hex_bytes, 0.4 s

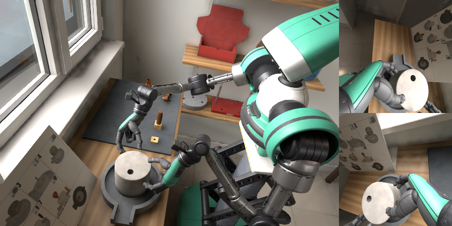R -48 694 589, 26 56 -78, -80 58 15, 65, tips 15 7 125, 24 86 125, 6 87 126, -10 40 66, -21 39 59. L 30 694 487, -71 56 43, 3 -58 81, 65, tips 15 -6 124, 24 -86 125, 6 -87 125, -10 -40 66, -21 -39 59. Base. Camera 849, 9 64 76, 99 -14 0

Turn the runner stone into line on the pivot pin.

82B7188E57AF8478415378008008008008008008008008008008008008008008008278A18927B87BA84352B800800800800800800800800800800800800800800800800800800
